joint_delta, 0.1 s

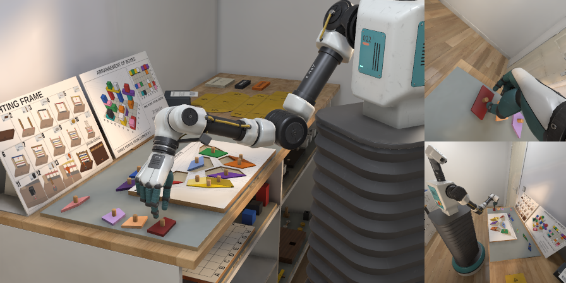R joints 31 -4 78 20 -81 -40, 579 -129 928, 0 0 -100, 73 68 0, 17, tips 15 25 124, 15 70 126, 6 43 74, -10 40 66, -22 38 59. Torso joints 452. Base. Camera 991 1062 1567, -40 -85 -34, -91 42 0

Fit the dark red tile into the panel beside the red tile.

R491503511507494493499t500499500i500500500m500500500r500500500l500500500 B500500500
